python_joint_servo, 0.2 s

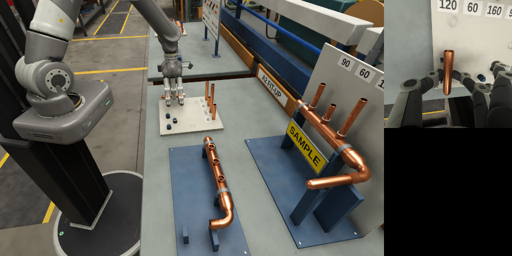R joints -68 32 -15 113 -11 48 114, 345 369 47, 4 -15 -99, 31 -94 16, 14, tips 0 -20 175, 30 105 171, 0 17 177, -30 105 171. Torso joints 736. Camera 597 -474 587, -14 74 -66, 98 18 -1
arm.servo_j([-1.195, 0.560, -0.253, 1.979, -0.198, 0.840, 1.989])
arm.gripper.move(0.014)
arm.move_thumb(0.000, -0.020, 0.175)
arm.move_index(0.030, 0.105, 0.171)
arm.move_middle(0.000, 0.017, 0.177)
arm.move_ring(-0.030, 0.105, 0.171)
torso.move(0.736)

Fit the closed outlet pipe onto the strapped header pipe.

arm.servo_j([-1.185, 0.517, -0.265, 2.003, -0.214, 0.861, 1.965])
arm.gripper.move(0.001)
arm.move_thumb(0.000, 0.008, 0.161)
arm.move_index(0.030, 0.099, 0.175)
arm.move_middle(0.000, -0.023, 0.154)
arm.move_ring(-0.030, 0.096, 0.175)
